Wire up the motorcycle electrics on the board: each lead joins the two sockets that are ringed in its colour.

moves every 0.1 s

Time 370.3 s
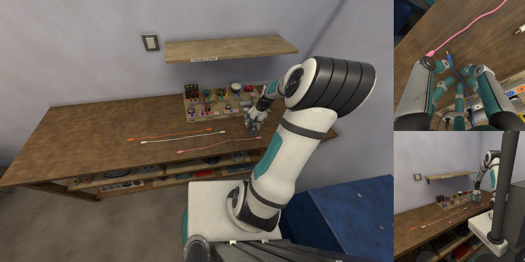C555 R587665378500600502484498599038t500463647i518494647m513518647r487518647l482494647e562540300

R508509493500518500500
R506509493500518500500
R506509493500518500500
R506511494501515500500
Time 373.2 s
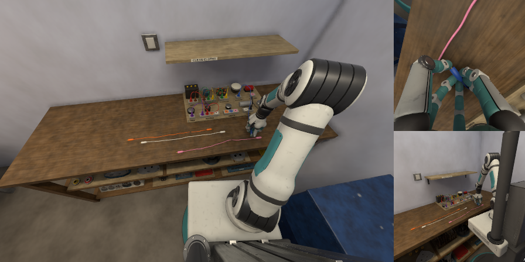C555 R591677374500600502521498598028t500463646i512496649m509512647r491512647l488497649e565543305

R500497499
R500494499
R500491499
R500489498
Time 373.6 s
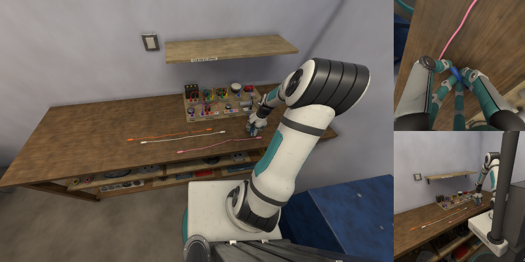C555 R591674374500600503521497598028t500463647i512496650m508512647r491512647l488496649e564542303

R501487499
R501486499
R500491499
hold
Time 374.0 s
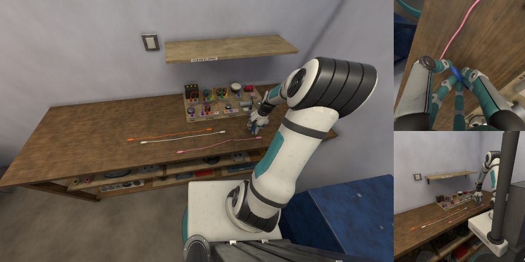C555 R591670374500600503521497598028t500463647i512496650m508512647r491512647l488496649e564540301

R500499500
hold
hold
Rt500505501m500500499l504501498
Rt500504502l505501497
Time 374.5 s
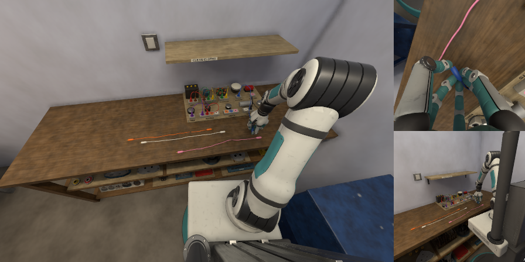C555 R591670374500600503521497598026t500465647i512497650m508512647r491512647l488496649e563540301

Rt500504502l506501497
Rt500505502m500499499l507501497
Rt500506501i495501498l508501496
Rm499498500
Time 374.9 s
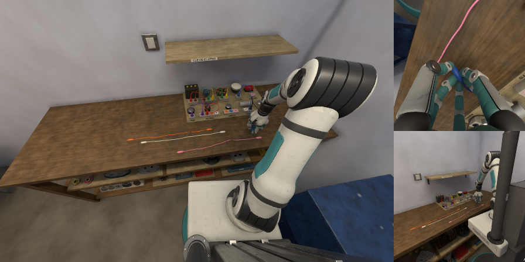C555 R591670374500600503521497598024t500469650i512497650m509512646r491512647l489497649e563540301

Rt500508499m498498500l509500496
hold
Rt500513496m499500500l504501498
Rt500514494
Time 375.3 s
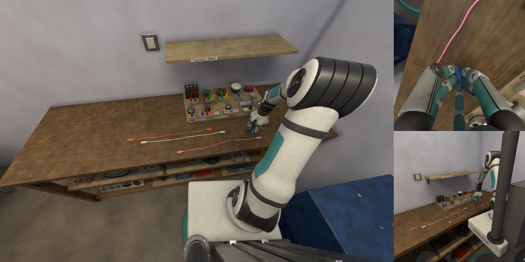C555 R591670374500600503521497598018t500477649i513497650m508511647r492512647l489497649e563540301

Rt500515493m501501500
Rt500513493l505500498
Rt500507495i495501498m501500499l506499497
Rt500500499m501499499l508498497
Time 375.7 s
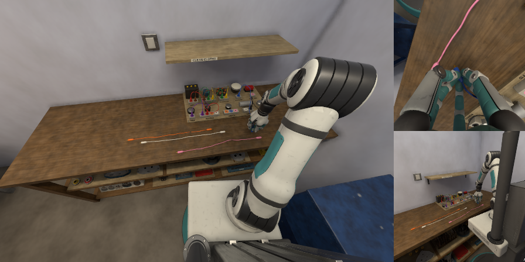C555 R591670374500600503521497598011t500490642i513499650m509513647r492512647l489498649e563540301

R500498499t500493504i493500497m500499500r502497500l505500498
R500496499t500492505r503495500
R500493499
R500490499t500497501r504494499
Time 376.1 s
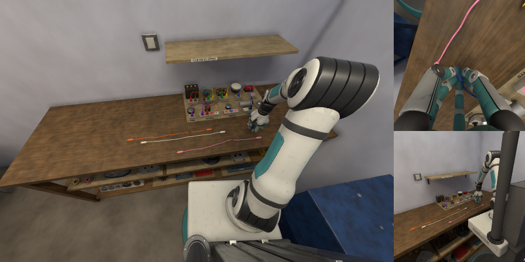C555 R591668374500600503521497598014t500482647i513497650m509512647r493510648l489496649e563540300

R500488499t500506497i484504492m494493495r506492494l514504492
R500487499t500513493i474507484m489485489r511484487l523508485
R501486499t500518489i466510476m485479482r516478479l530510477
R501485499t500514491i466510475m487482484
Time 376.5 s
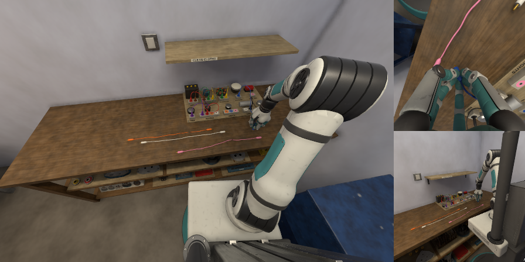C555 R592663374500600503521497598006t500487644i511497650m506509645r495508646l490496648e562538297

R500488499t500514492i467510477m487482485r515480482
hold
R500498499
Rl529510478
hold
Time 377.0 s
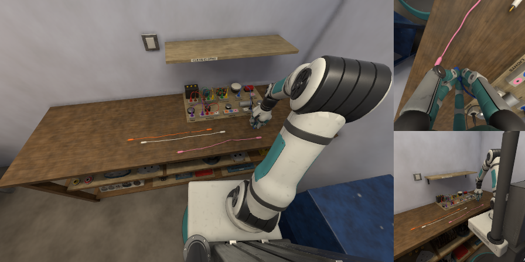C555 R591661374500600503521497598006t500487645i511498650m506509645r495508646l490496648e562538296

R500494499t500512493i468509479m488484487r513482484l527510480
R499484501501499500500t500511493i470508481m489485488r512483485l526509482
R493478507504497500500t500510494i471508482m490486489r512484486l525509483
R484480516508494500500i472508483m490486490r511484487l524508484
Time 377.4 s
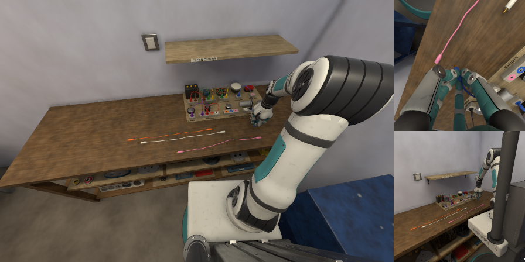C555 R590655376500600505519495598006t500487644i511498651m506509645r494508646l490496649e560536293

R477486523511492500500t500509495i473507483m491487490r511485488
R476493526512490501500l523508484
R477497525513489501500t500508495i473507484m491487490l523508485
R478499524514489501500i474507484
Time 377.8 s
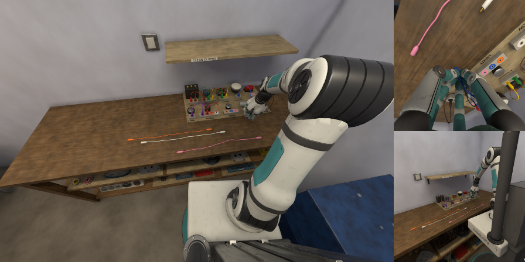C555 R581652385498598519507481598006t500487645i511498651m506509645r494508646l490496649e557535291

R478500524514489501500m491488491r511486489l523508486
R478501524514489500500
R478502526514489500500
R479505529514490501500
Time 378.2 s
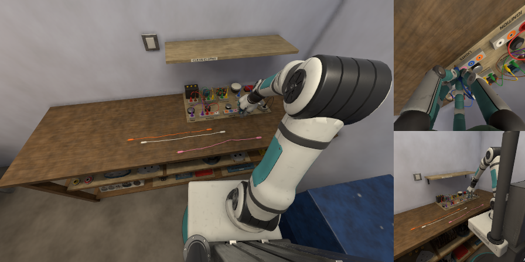C555 R570652398492591540490459591006t500488644i511498651m506509645r494508647l490497649e556535293

R482508530511492501500
R487511528507494501500
R491512524504497501500
R495511518502499500500
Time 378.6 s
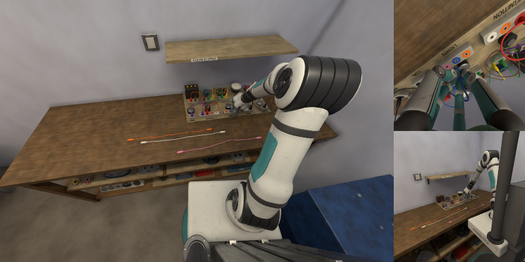C555 R563657411487586549482449584006t500488644i511498651m506509645r494508647l490497649e556540301

R498507512
R499503505
hold
hold
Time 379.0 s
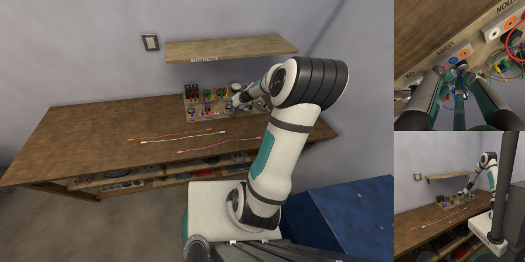C555 R563659414487586550482449584006t500488644i511498651m506509645r494508647l490497649e556541305

hold
R500502500497500502500t500509495i471508482m490486489r512483486l526508483
R500505500493500504500t500513492i466509477m488482485r515480482l530510478
R500506499494500503500i466510476m487481484r515479481l531510477
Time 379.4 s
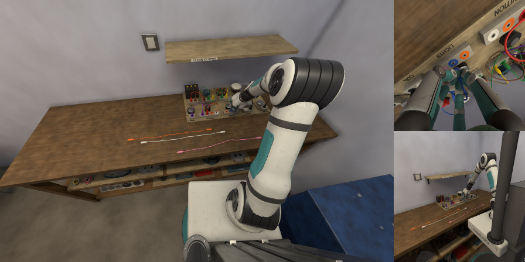C555 R562661414484588544484454587006t500488644i511498651m506509645r494508647l490497649e557543307

R500505498497500501500
R500503498i466509476
R501503499
R501504499
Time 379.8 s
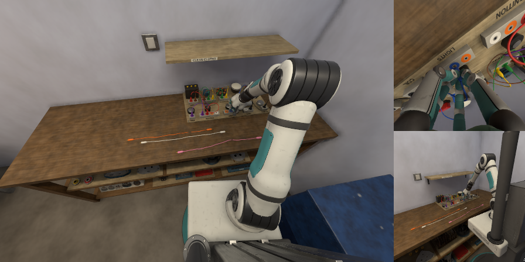C555 R562663414484589543484455588005t500488644i511498651m506509645r494508647l490497649e557544308

R500503500
R500504499
R500505499
hold
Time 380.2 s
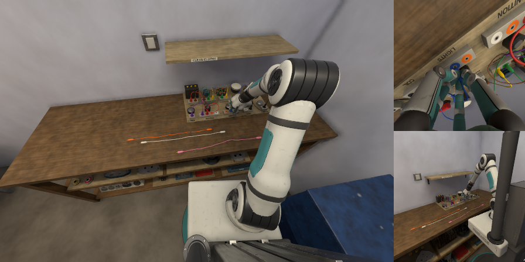C555 R562663414484589543484455588005t500489644i511498651m506509645r494508647l490497649e557544309

hold
hold
R500505499t500515490i462511471m485478480r518476477l535511472
R500507499t500521485i454513460m481472471r522470468l542513462
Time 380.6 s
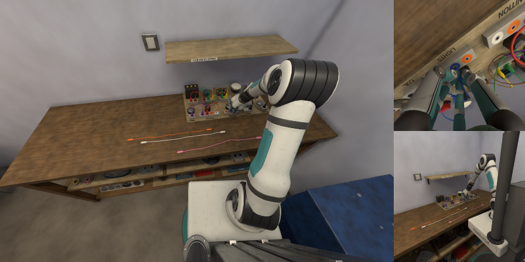C555 R563664415484589543484454588005t500489643i511499651m506509645r494508647l490497649e557544309

R499508499t500522484i453513458m480471470r522469466l543513460
R499509499
R499510500
R499510501
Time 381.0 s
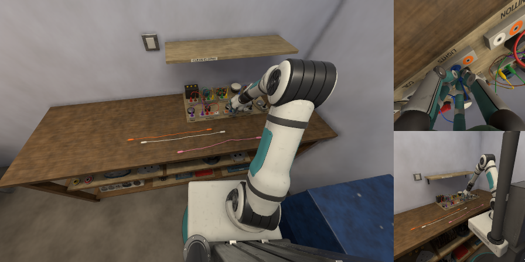C555 R563665415484589543484454588005t500490643i510499651m505509645r494508646l490497649e557545310

R498510501
R498512501
hold
hold
R499508500
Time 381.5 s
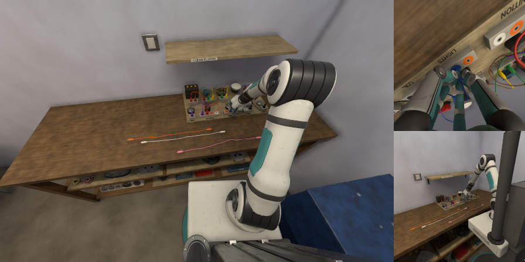C555 R562665415485589544484454587005t500490643i510499651m506510645r494508646l490498649e557545311

R499504499
R499501499
R499499498
hold
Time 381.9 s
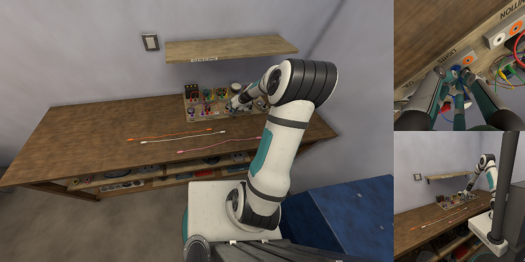C555 R562665414484589543484455588004t500490643i510499651m505509645r494508646l490497649e557545310

R500499499
hold
hold
R499500499t500518487i457512463m482474473r520472470l539512465
R499502499t500508495i475506481m490485487r511484485l522507482
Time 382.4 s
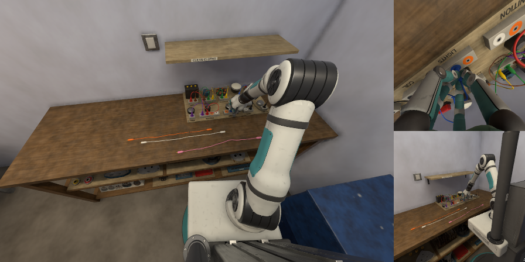C555 R562665414484589543484455588005t500490643i510499651m505509645r494508646l490497649e557545310

Rt500496501i499498493m502500498r499501497l500499494
Rt500491503i508495496m506506501r494507500l492497497
R500500499t500490504i509495496m507507502r494508501l491496498
R501498498t500491504i509495498m506507503r494508502l491496500
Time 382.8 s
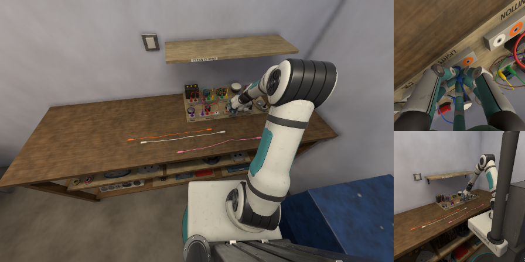C555 R562666414484589543484455588018t500482646i515496646m510513645r490513646l485495645e557545310

R502494494t500497501i505498500m502503501r498504501l496498501
R503490489501500500500t500501500i501499501r500501501l499500501
R503486485m499499500r501499500l501501501
R504482483501500501500i498501501
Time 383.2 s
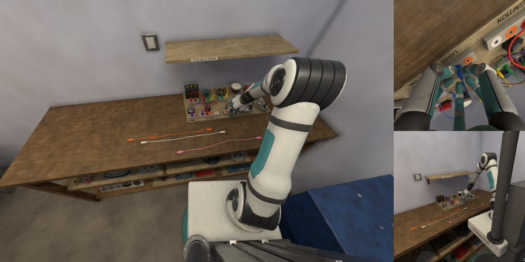C555 R563662410484589544484454587024t500480647i520493646m512516646r488517647l480494647e557542305

R504475483501499500500
R503468482501497498500
R498467478501492496500
R493472475501486493500
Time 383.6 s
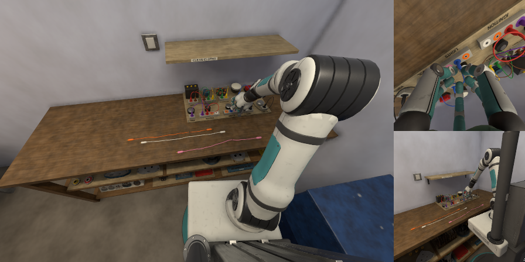C555 R564651404484588545480453586023t500481647i518494647m511516647r488516647l481494647e555536293

R485483478499483492500
R479492483498482493500
R478498488497482494500
R479500489497482494500
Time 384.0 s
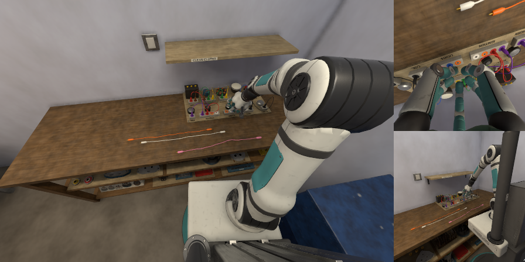C555 R557645395483590540454457578023t500481647i518494647m511516647r488516647l481494647e552533286

R479501490498482494500
R479501490498482494500
R480500490497482494500
R480500491497482494500
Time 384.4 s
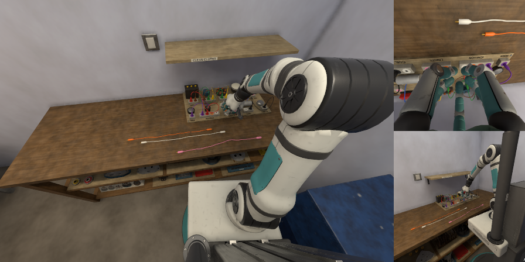C555 R547646390482594530429467562023t500481647i518494647m511516647r488516647l481494647e550533286

R481501491498482494500
R481501491498482494500
R481501491498482494500
R481501490497482494500
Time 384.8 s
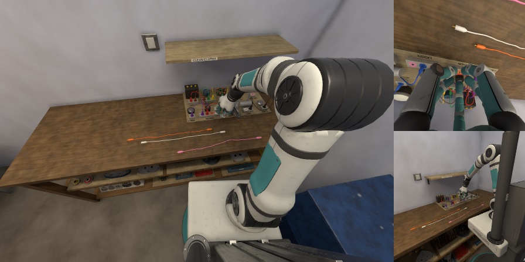C555 R539647387484596524414475544023t500481647i518494647m511516647r488516647l481494647e548533286

R480501490497482494500
R480501491498482494500
R480502491498482495500
R480504490497482495500
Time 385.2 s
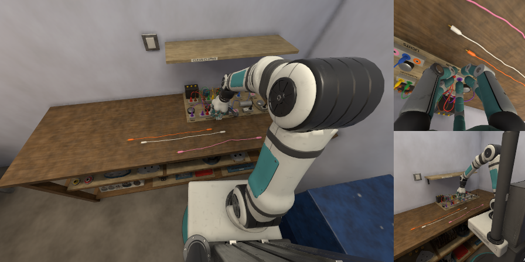C555 R530648382488598515402485516023t500481647i518494647m511516647r488516647l481494647e545533286

R480508490496482494500
R482513491495483494500
R486520493494484495500
R491525496493486495500
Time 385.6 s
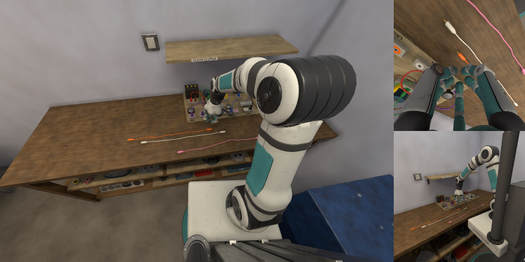C555 R522654379494600506401494491023t500481647i518494647m511516647r488516647l481494647e542535292

R496525498495491496500
R499521499497496498500
R501512499
hold
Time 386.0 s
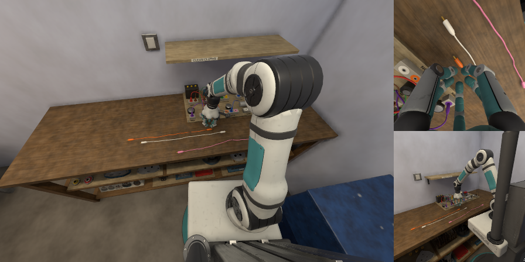C555 R521663378498600499402498483023t500481647i518494647m511516647r488516647l481494647e539538299

hold
hold
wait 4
R502499499
hold
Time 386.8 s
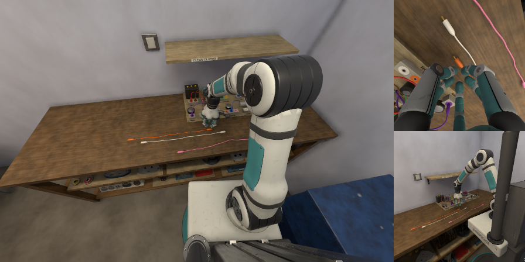C555 R521663378498600500401498483023t500481647i518494647m511516647r488516647l481494647e540538299

R501499499
hold
Rt500488499i503499500m502503500r498502500l498499500
hold
Rt500487500
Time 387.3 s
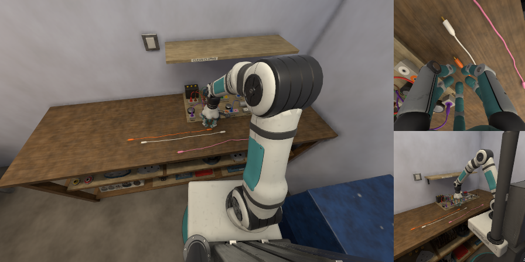C555 R521663378498600500401498483031t500472646i520494647m512517646r487517647l480494647e540538299

Rt500491500
hold
hold
hold
